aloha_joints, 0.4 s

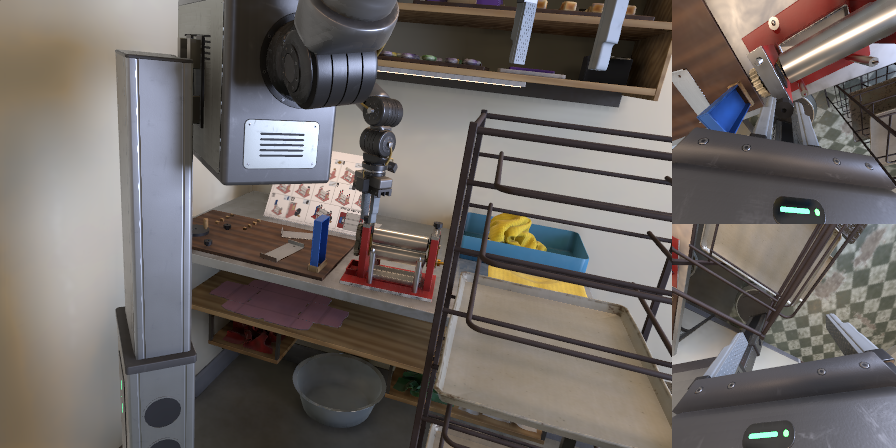R joints 8 140 21 125 -76 56 138, 300 -414 1451, 0 0 -100, 0 -100 0, 110. L joints 95 30 -124 107 -59 -5 -8, 480 243 1016, 0 0 -100, 14 -99 0, 24. Torso joints 927. Base. Camera -226 -862 1423, 46 83 -32, 89 -45 10
[1.655, 0.530, -2.158, 1.864, -1.026, -0.084, -0.140, 0.22, 0.148, 2.435, 0.362, 2.183, -1.332, 0.971, 2.411, 1.00, 0.927, 0.000, 0.000, 0.000]

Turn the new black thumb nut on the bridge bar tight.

[1.673, 0.521, -2.186, 1.875, -1.005, -0.086, -1.115, 0.00, 0.150, 2.436, 0.359, 2.180, -1.335, 0.973, 2.405, 1.00, 0.926, 0.000, 0.000, 0.000]
